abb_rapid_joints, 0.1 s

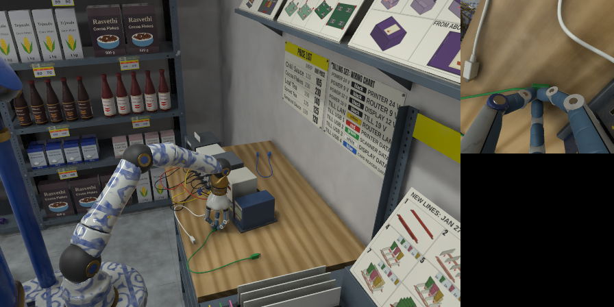R joints -33 44 -25 80 19 67 5, 550 164 876, -12 -1 -99, 99 0 -12, 4, tips 0 -9 147, 7 4 146, -12 7 147. Torso joints 477. Base. Camera 119 -898 1790, 38 80 -46, 90 -43 -2
MoveAbsJ [-33.3,44.3,-24.7,79.6,19.4,67.5,5.2], vmax, fine, tool0;
g_MoveTo 4.4;
Set_thumb [0.0,-8.9,146.9];
Set_index [6.9,3.8,146.3];
Set_middle [-11.9,6.9,146.7];
Set_torso [477.2];
Set_base [0.0,0.0,0.0];

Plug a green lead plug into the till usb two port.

MoveAbsJ [-34.6,43.9,-25.4,82.1,18.7,64.3,6.2], vmax, fine, tool0;
g_MoveTo 29.4;
Set_thumb [0.0,-19.9,134.1];
Set_index [25.4,15.0,129.3];
Set_middle [-19.1,11.0,133.1];
